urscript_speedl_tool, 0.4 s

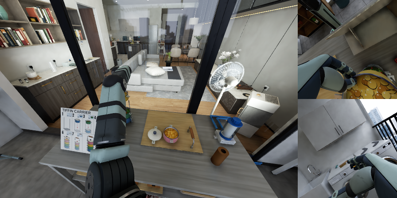R 534 358 -439, 70 7 71, 71 -10 -69, 81, tips 13 -10 103, 18 89 104, 3 90 105, -11 90 102. L -213 415 616, -12 86 50, -20 -51 84, 1, tips 13 -30 104, 20 -43 106, 6 -46 105, -9 -36 47. Base. Head 56 34. Camera 698, 0 56 83, 100 0 0

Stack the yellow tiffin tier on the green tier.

speedl(in_tool([0.000, 0.000, 0.000, 0.00, 0.00, 0.00]), a=5) # right
rq_move(0) # right
set_thumb([0.000, 0.000, 0.000]) # right
set_index([0.000, 0.000, 0.000]) # right
set_middle([0.000, 0.000, 0.000]) # right
set_ring([0.000, 0.000, 0.000]) # right
speedl(in_tool([0.001, -0.025, 0.041, 0.00, 0.00, 0.00]), a=5) # left
rq_move(255) # left
set_thumb([0.000, 0.000, 0.000]) # left
set_index([0.000, 0.000, 0.000]) # left
set_middle([0.000, 0.000, 0.000]) # left
set_ring([0.000, 0.000, 0.000]) # left
set_base([0.000, 0.000, 0.000])
set_head([0.00, 0.00])
